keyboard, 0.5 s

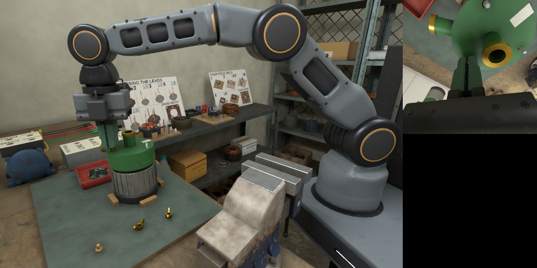R -200 174 453, 0 100 -1, 100 1 9, 2. Base. Camera 1259, -1 34 94, 100 2 0

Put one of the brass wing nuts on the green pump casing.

> d1 e63 l1
